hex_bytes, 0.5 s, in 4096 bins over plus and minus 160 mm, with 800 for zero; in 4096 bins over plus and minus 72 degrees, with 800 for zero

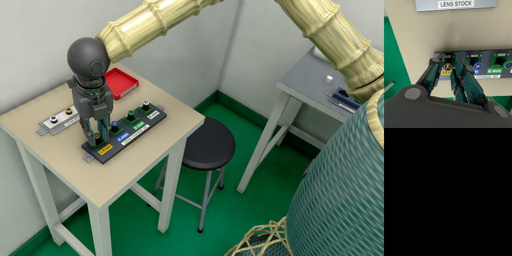R -159 627 563, 0 100 0, 83 0 56, 24. Base. Camera 1480, 11 71 70, 99 -15 0

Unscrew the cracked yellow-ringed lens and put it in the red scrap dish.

8037F88047FE7FCBD4EA9800800800
